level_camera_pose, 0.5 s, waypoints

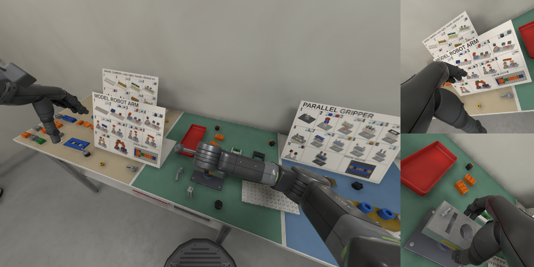R 43 525 341, 1 100 0, 33 0 94, 66, tips 15 5 124, 24 86 125, 7 86 125, -10 41 58, -22 41 52. L -358 259 298, 0 100 0, 0 0 -100, 96, tips 15 12 123, 21 -106 124, 4 -106 125, -13 -107 122, -28 -104 102. Base. Head 0 45. Camera 1469, 0 71 71, 100 0 0
R511631335501600500533500594066t500500500i500500500m500500500r500500500l500500500 L411565324500600500500500400096t500500500i500500500m500500500r500500500l500500500 B500500500 E500500

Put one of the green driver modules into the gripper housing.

R511627335501600500533500594066t500501500i500501500m500502500r500499506l500499506
